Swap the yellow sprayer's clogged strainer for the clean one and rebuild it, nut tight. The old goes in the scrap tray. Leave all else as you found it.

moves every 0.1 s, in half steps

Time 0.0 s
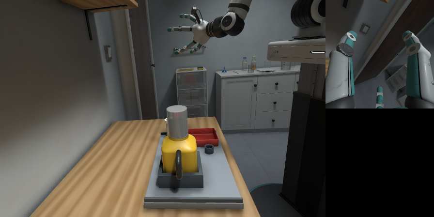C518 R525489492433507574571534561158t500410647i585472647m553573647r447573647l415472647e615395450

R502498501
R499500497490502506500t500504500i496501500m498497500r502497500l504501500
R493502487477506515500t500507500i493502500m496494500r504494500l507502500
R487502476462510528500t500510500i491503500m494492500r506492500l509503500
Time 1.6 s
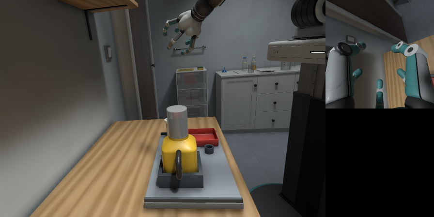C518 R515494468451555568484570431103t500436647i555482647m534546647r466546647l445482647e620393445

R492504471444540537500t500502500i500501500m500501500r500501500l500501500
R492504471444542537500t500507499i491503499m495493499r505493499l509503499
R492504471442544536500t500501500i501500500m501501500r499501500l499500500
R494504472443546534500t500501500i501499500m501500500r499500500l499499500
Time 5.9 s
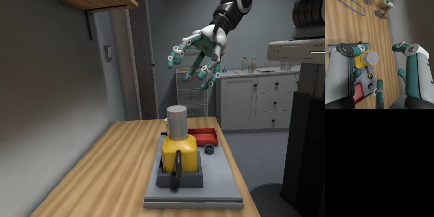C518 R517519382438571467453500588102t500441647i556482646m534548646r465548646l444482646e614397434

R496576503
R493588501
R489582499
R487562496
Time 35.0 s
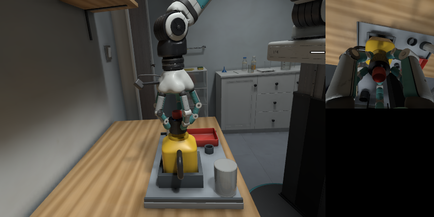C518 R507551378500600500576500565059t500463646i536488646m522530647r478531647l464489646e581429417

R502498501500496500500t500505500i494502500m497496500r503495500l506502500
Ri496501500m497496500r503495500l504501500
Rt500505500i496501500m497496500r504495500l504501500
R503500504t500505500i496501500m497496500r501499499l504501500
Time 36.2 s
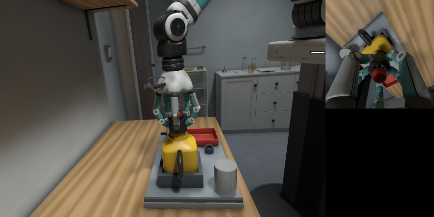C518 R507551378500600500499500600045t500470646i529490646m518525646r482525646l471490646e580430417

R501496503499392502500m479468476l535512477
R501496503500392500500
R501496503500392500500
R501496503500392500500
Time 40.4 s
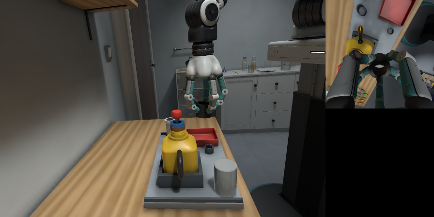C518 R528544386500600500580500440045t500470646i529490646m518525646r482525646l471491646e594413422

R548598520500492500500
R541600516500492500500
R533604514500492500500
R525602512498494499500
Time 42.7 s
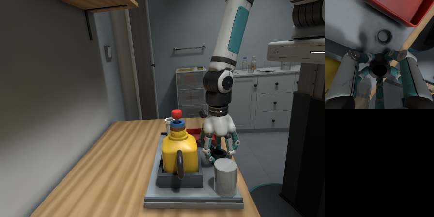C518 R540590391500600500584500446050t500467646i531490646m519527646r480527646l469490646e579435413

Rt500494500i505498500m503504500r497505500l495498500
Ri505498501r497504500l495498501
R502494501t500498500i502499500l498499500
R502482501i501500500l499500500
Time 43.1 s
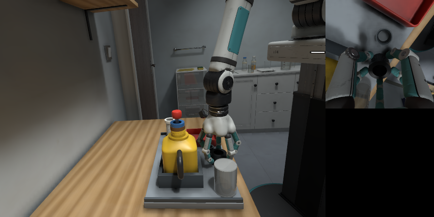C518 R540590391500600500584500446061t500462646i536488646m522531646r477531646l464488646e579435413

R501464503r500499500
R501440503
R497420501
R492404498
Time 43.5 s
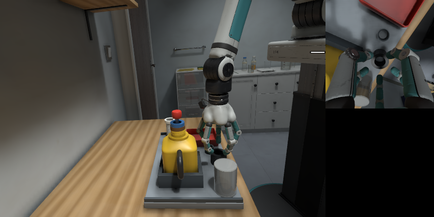C518 R540578391500600500584500446060t500462646i536488646m522531646r477531646l464488646e583427416

R488396496
R480396495
R472398493
R463402488
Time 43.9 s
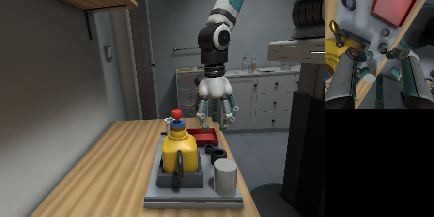C518 R536557389500600500584500446060t500462646i536488646m522531646r477530646l464488646e592415421

R454406484
R443414480500502500500
R433422478
R426436474
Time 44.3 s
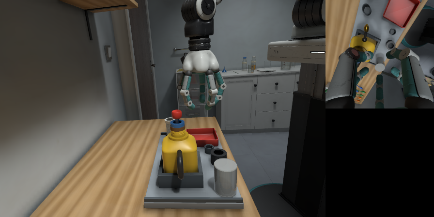C518 R524538384500600500583500445060t500462646i536488646m522531646r477530646l464488646e594412423

R424454473
R431480477500502500500
R445500481
R467514490
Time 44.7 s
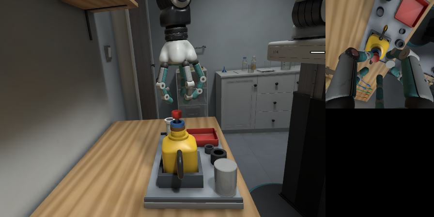C518 R509533379500600500583500444060t500462646i536488646m522531646r477530646l464488646e587420421

R486520497
R497516501
hold
hold
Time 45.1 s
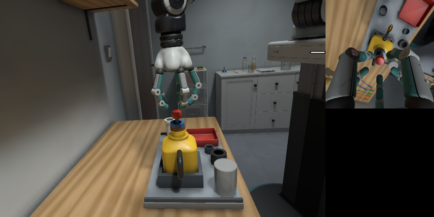C518 R507536378500600500583500444060t500462646i536488646m522531646r477530646l464488646e585423419

R501498503
hold
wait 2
R503518504t500502500i498501500m499498500r501499500l502500500
R503536504t500506499i492502498m495493498r506493498l508502498
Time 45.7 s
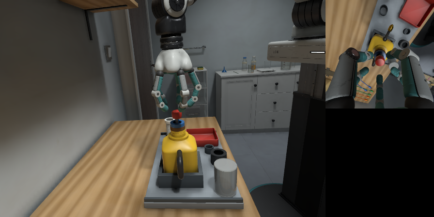C518 R507539378500600500583500444058t500463646i535489646m522530646r478530646l465489646e584423419

R503550504t500500501i500500501m500500501r501500500l500500501
R501548503t500502500i498501500m499498500r502498500l502501500
R501544503t500499500i502499501m501502501r498502501l498499501
R501534503
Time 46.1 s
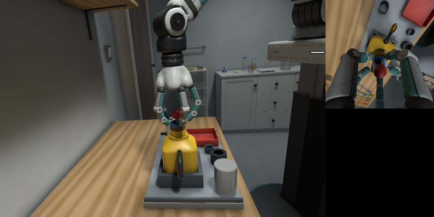C518 R506549378500600500583500444054t500465646i533489646m521528646r480528646l467489646e581428418

R504522502t500499500
R504508502
hold
R501498503
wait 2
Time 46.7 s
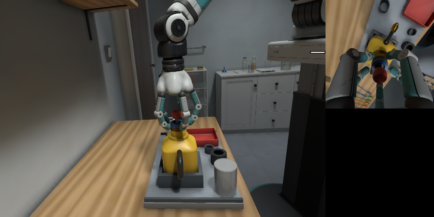C518 R507552378500600500583500444055t500464646i534489646m521529646r479529646l466489646e580430417

hold
R501498503500502500500t500503500i497501500m499498500r502498500l502501500
R501498503500504500500t500506500i494502500m497495500r504495500l506502500
Rt500509500i491503500m495492500r506492500l509503500
Rt500501500i499501500m499499500r501499500l501501500
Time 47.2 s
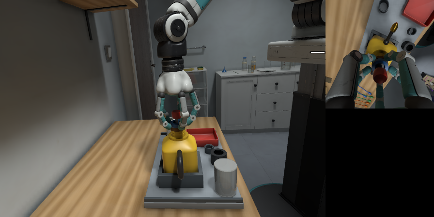C518 R506552378500600500582500443042t500471646i528491647m517524647r483523647l472491646e580430417

Rt500505498i493503497m495494497r505494497l507503497
Rt500502500i498501500m499498500r501498500l502501500
Rt500503501i497501501m498497501r502497501l503501501
R503494504t500501500i499500500m499499500r501498500l501500500
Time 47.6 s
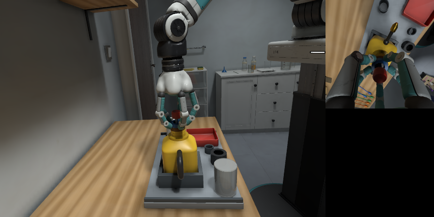C518 R506551378500600500582500443039t500472647i526492647m516523647r484522647l474492647e580430417

R503476504t500505497i491503495m494493495r506492495l508502496
R502456501t500510494i485505491m491487491r510487491l515505492
R502436501t500511494i485505492m491487492l515505492
R503428504t500510495m491489493
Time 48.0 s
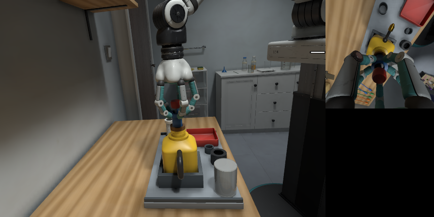C518 R507542378500600500582500443036t500474645i524492645m515521645r485521645l475492645e583426418

R501424503m491489494
R501426503l514504493
R501434503
R500444504
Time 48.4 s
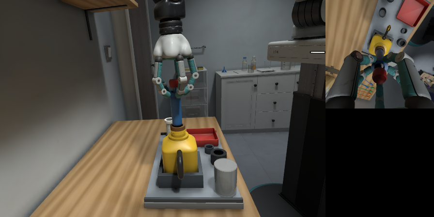C518 R507528378500600500582500443036t500474645i524492645m515521645r485521645l475492645e587419421

R498458513
R496474527500504500500
R492494552500512500500
R487514576500518500500
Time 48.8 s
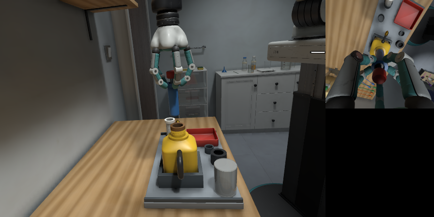C518 R505524386500600500578500438036t500474645i524492645m515521645r485521645l475492645e588417424

R482532589500522500500
R481546593500524500500
R480558590500524500500
R482568585500522500500
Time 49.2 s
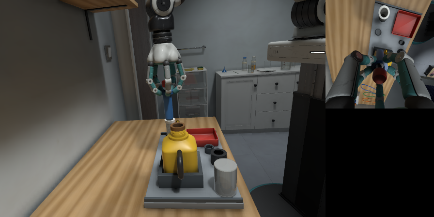C518 R500535404500600500567500426036t500474645i524492645m515521645r485521645l475492645e584418431

R484576577500520500500
R487584567500520500500
R491590554501516503500
R494590539501512503500
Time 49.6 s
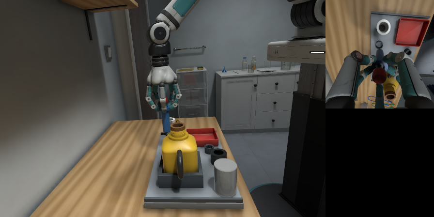C518 R497551416500600500557500418036t500474645i524492645m515521645r485521645l475492645e576426435

R497574523500508500500
R499552511500504500500t500509496i487505494m490490494r510488493l515503493
R501528503
R502512501
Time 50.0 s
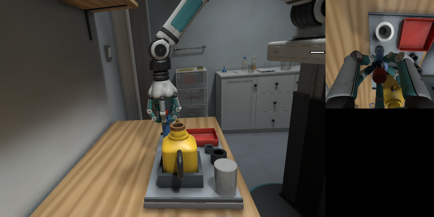C518 R497564419500600500554500416036t500474645i524492645m515521645r485521645l475492645e571433436

R502500501
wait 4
R502498501
R502502501
R502506501
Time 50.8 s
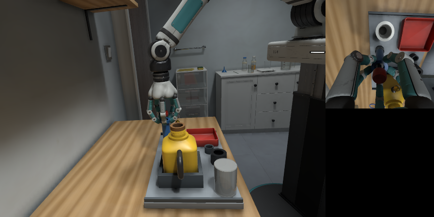C518 R497565419500600500554500416036t500474645i524492645m515521645r485521645l475492645e571434435

R502508501
R502508501
R502510501i486504493r511489492l514505493
R501510503
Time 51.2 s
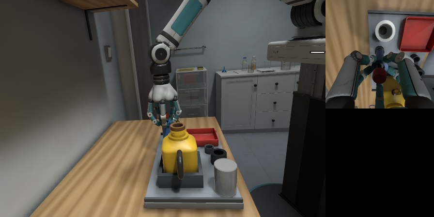C518 R497567419500600500554500416036t500474645i524492645m515521645r485521645l475492645e570435435

R501510503
R501508503
R502508501
R502508501
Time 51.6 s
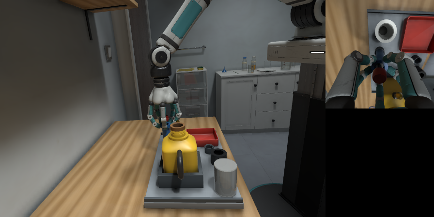C518 R497570419500600500554500416036t500474645i524492645m515521645r485521645l475492645e569437435

R502510501
R501510503
R503508504
R503506504
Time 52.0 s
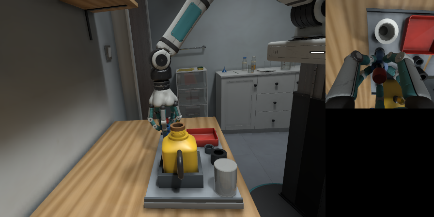C518 R497572419500600500554500416036t500474645i524492645m515521645r485521645l475492645e569439435

hold
R502498501
hold
hold
Rl515503493
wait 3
R501498503500498500500t500505498i493502497m495494497r505494497l508502497
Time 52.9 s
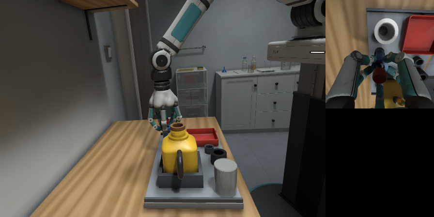C518 R497572419500600500554500416036t500474645i524492645m515521645r485521645l475492645e569439435

R501498503500496500500t500501500i499500500m500499500r500499500l501500500
Rt500499500i501500500m500501500r500501500l499500500
Rm500501500r500501500
Rt500499499i501500499l499500499
Rt500499500m500501500r500501500
Rt500495500i505498500m503504500r497504500l495498500
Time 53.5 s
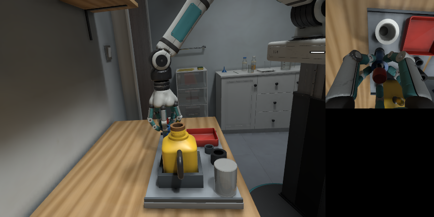C518 R497572419500600500556500417040t500471645i526492645m516523646r484523646l473492645e568439435

Rt500493501i507497501m505507500r494507500l493497501
R502498501i507498501r495506500l493497501
R502496501t500496501i505499501m503504501r497504501
R502482501i503499501
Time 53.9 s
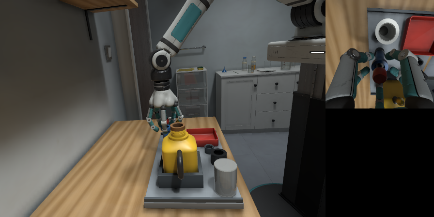C518 R497572419500600500556500417056t500465646i534489646m521529646r479529646l466489646e569439435

R502464501l499500501
R504440493
R507422481500496500500
R511414461500492500500
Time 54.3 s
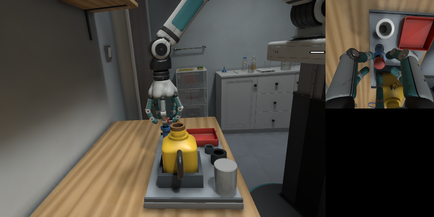C518 R497563418500600500556500417058t500464646i535489646m522530647r478530647l465489647e573432435

R516418441500488500500
R521430421500486500500
R525444410498484499500
R525458401498482499500
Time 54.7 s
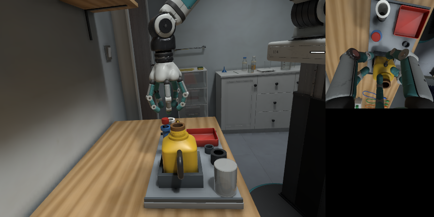C518 R501546401500600500565500424058t500464646i535489646m522530647r478530647l465489647e580424429

R526470399500482500500
R523486409500484500500
R521500426498486499500
R513512455498492499500
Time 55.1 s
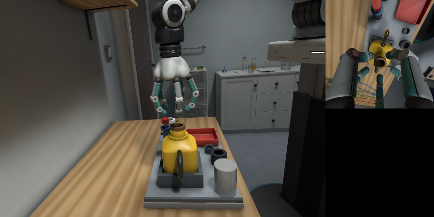C518 R506543381500600500573500432058t500464646i535489646m522530647r478530647l465489647e583425420

R508518479
R503514495
hold
R501498503499498502500
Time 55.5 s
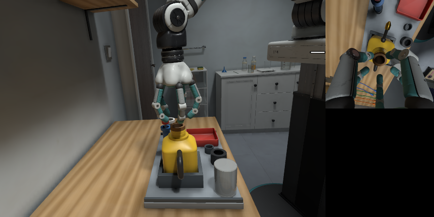C518 R507546378500600500574500433058t500464646i535489646m522530647r478530647l465489647e582427418

hold
R501498503500500500500
R501498503
hold
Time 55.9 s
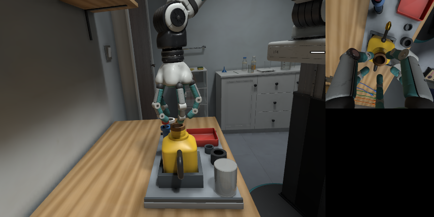C518 R507546378500600500574500433058t500464646i535489646m522530647r478530647l465489647e582427418

hold
R503514504
R503530504
R503536504
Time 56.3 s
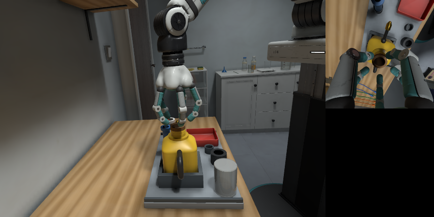C518 R507549378500600500574500433058t500464646i535489646m522530647r478530647l465489647e581428418

R501530503
R501518503
hold
hold
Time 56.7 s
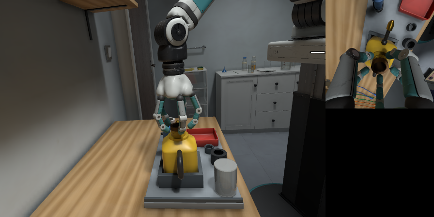C518 R507554378500600500574500433058t500464646i535489646m522530647r478530647l465489647e580431417

R503498504
hold
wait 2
R502498501500502500500t500503500i497501500m498497500r502497500l504501500
R502498501500504500500t500507500i494502500m496494500r504494500l507502500
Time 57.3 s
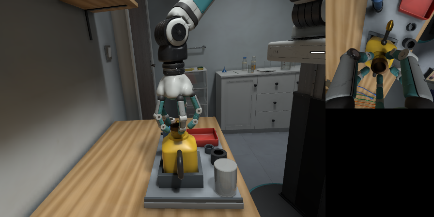C518 R507554378500600500574500433056t500464646i534489646m521530647r479529647l466489647e580431417

Rt500510500i491503500m494492500r506492500l510503500
Rt500505500i495502500m497496500r503496500l505502500
Rt500504500i495502500m497496500r503496500l505502500
Rt500502499i497501499m497496498r502497498l504501498
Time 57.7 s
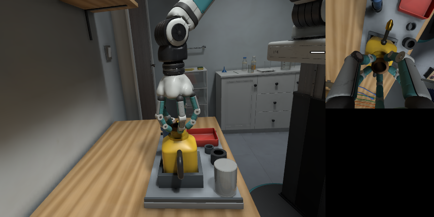C518 R507554378500600500573500432042t500472647i528491647m517524647r483523647l473491647e580431417

Rt500507497i490503496m493491495r507491495l511503495
R501494503t500512494i484505492m489485491r510486492l517505491
R501476503t500513494i483506491m489485491r510486492l518506491
R501456503
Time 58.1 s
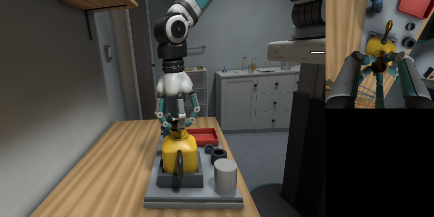C518 R507552378500600500573500432038t500473646i526491646m516523646r484522646l474492646e580430417

R503438504
R503430504
R501426503m490485492
R501428503
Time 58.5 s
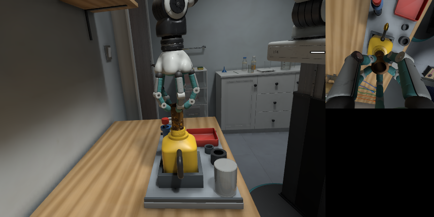C518 R507537378500600500573500432038t500474646i526491646m516523646r484522646l474492646e584423419

R501434503
R503444504
R507456513
R513468524500502500500
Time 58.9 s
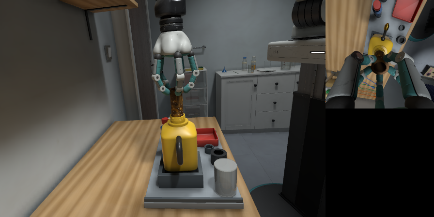C518 R507526380500600500573500432038t500474646i526491646m516523646r484522646l474492646e588418421

R524486550500506500500
R536502571500508500500
R544518587501510498500
R547528595501512498500
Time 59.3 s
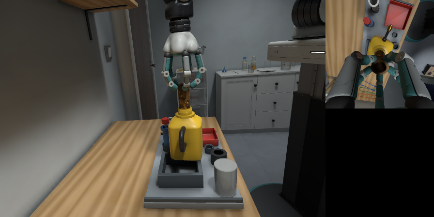C518 R515528395500600500569500427038t500474646i526491646m516523646r484522646l474492646e593411428

R547536595500514500500
R548540593500514500500
R549548591501516498500
R546556588501516498500
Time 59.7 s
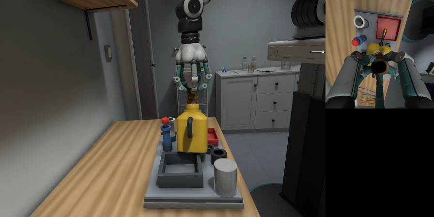C518 R524536414499600499560499420037t500472647i528490647m517521646r485520644l476491645e597406436

R545566585503514499500m490486493r507490496l515505494
R543576580504514497500
R536580567504512497500i482509490m491487493r506492496l515501494
R529580554503510499500r506491496l513500495
